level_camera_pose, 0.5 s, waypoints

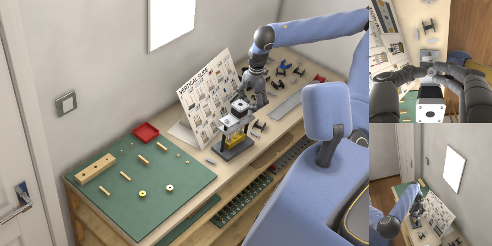R 352 1277 1490, 2 100 -3, 66 -4 -75, 10, tips 0 -19 158, 15 14 160, -15 15 160. Base. Camera 2334, 4 68 73, 100 -6 0
R588819623502600497566496425010t500500500i500500500m500500500 B500500500

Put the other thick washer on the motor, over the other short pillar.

R588821623502600497566496425007t500501500i500499500m500499500
